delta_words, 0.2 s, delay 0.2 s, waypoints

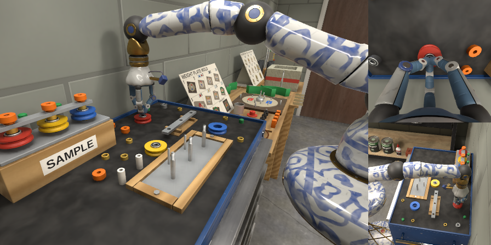R -139 257 674, 0 100 0, -86 0 -50, 0, tips 0 -6 146, 5 3 147, -5 3 147. Base. Camera 295, 0 41 91, 100 -1 0

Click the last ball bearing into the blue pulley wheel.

R right 10 up 10 away 20 ccw 1 open 3t500488499i509505498m491506498 B500500500
